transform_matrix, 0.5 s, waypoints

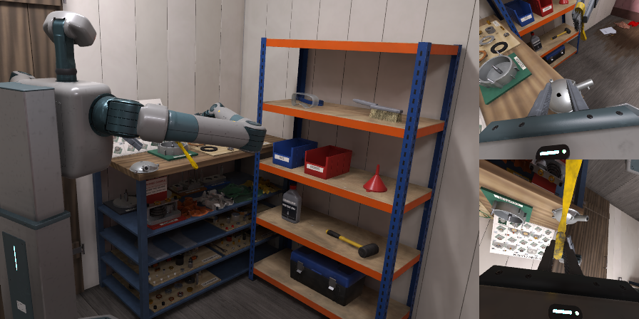R 610 -3 1047, -4 86 -50, -100 -7 -5, 21. L 567 186 974, 46 -58 -67, -78 -63 1, 40. Base. Camera -822 -1152 1470, 84 47 -28, 50 -86 4
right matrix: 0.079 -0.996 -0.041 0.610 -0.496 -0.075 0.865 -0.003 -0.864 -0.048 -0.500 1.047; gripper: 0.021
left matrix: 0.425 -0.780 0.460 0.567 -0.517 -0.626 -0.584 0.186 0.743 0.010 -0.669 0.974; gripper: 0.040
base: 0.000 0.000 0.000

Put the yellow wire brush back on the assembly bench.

right matrix: 0.006 -0.990 0.144 0.605 -0.103 0.143 0.984 -0.064 -0.995 -0.021 -0.101 1.152; gripper: 0.000
left matrix: 0.320 -0.880 0.352 0.609 -0.522 -0.473 -0.709 0.153 0.790 0.043 -0.611 1.064
